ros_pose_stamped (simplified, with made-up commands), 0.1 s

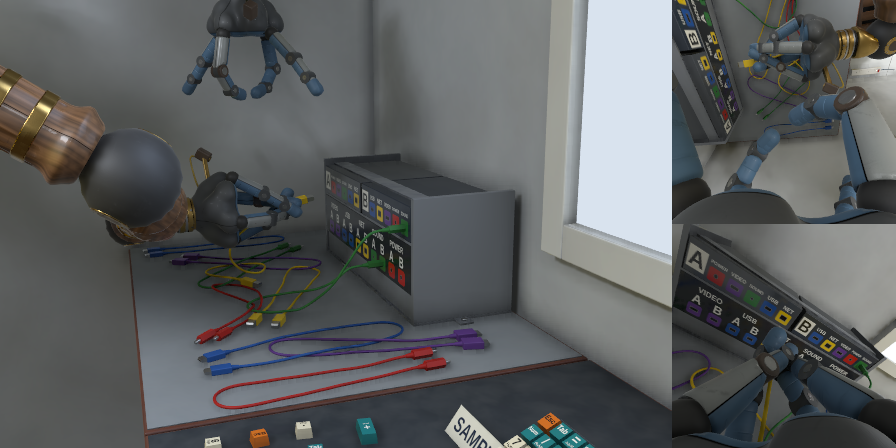R 736 156 957, 100 6 3, 6 -98 -21, 0, tips 0 12 173, -12 22 170, -17 -12 166, 10 -19 166. L 675 207 1139, 0 0 -100, -76 -65 0, 23, tips 0 21 163, 146 0 157, 0 -21 162, -146 0 158. Base. Camera 460 -1056 1209, 27 93 -23, 96 -29 -3
right_pose: {position: {x: 0.7364, y: 0.1558, z: 0.9570}, orientation: {x: -0.695, y: 0.054, z: -0.710, w: 0.096}}
right_gripper: {position: 0.0000}
right_thumb: {thumb_x: 0.0000, thumb_y: 0.0115, thumb_z: 0.1728}
right_index: {index_x: -0.0122, index_y: 0.0216, index_z: 0.1701}
right_middle: {middle_x: -0.0174, middle_y: -0.0117, middle_z: 0.1665}
right_ring: {ring_x: 0.0098, ring_y: -0.0190, ring_z: 0.1662}
left_pose: {position: {x: 0.6746, y: 0.2071, z: 1.1388}, orientation: {x: 0.908, y: -0.419, z: -0.001, w: 0.002}}
left_gripper: {position: 0.0228}
left_thumb: {thumb_x: 0.0000, thumb_y: 0.0212, thumb_z: 0.1628}
left_index: {index_x: 0.1457, index_y: -0.0001, index_z: 0.1575}
left_middle: {middle_x: 0.0000, middle_y: -0.0212, middle_z: 0.1624}
left_ring: {ring_x: -0.1455, ring_y: 0.0003, ring_z: 0.1580}
base: {forward: 0.0000, left: 0.0000, turn_left: 0.000}

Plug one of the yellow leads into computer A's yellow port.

right_pose: {position: {x: 0.7304, y: 0.1554, z: 0.9570}, orientation: {x: -0.694, y: 0.055, z: -0.712, w: 0.094}}
right_thumb: {thumb_x: 0.0000, thumb_y: 0.0159, thumb_z: 0.1699}
right_index: {index_x: -0.0235, index_y: 0.0002, index_z: 0.1642}
right_middle: {middle_x: -0.0005, middle_y: -0.0152, middle_z: 0.1645}
right_ring: {ring_x: 0.0133, ring_y: 0.0000, ring_z: 0.1647}
left_thumb: {thumb_x: 0.0000, thumb_y: 0.0213, thumb_z: 0.1627}
left_index: {index_x: 0.1458, index_y: -0.0001, index_z: 0.1574}
left_middle: {middle_x: 0.0001, middle_y: -0.0215, middle_z: 0.1626}
left_ring: {ring_x: -0.1459, ring_y: 0.0003, ring_z: 0.1582}
